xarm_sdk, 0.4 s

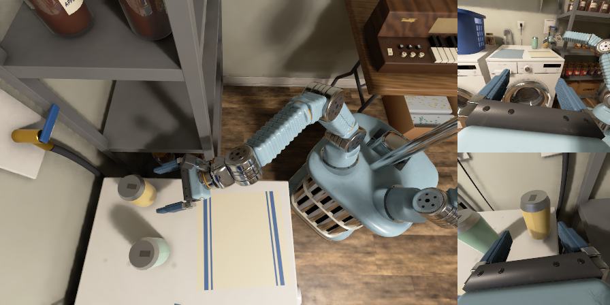R 721 -448 80, 77 -51 -37, -55 -83 1, 94. L 352 300 109, 60 -79 -7, -79 -59 -13, 94. Camera 689 -245 645, -27 -26 -93, -72 69 1
right.set_servo_cartesian([720.8, -448.4, 80.3, 179.2, -68.1, -32.7])
right.set_gripper_position(850)
left.set_servo_cartesian([351.9, 299.7, 109.0, -118.2, -81.5, -114.7])
left.set_gripper_position(850)

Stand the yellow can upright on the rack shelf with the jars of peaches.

right.set_servo_cartesian([765.7, -490.7, 61.1, 180.2, -72.1, -38.3])
left.set_servo_cartesian([352.1, 299.8, 108.9, -117.8, -81.5, -115.1])
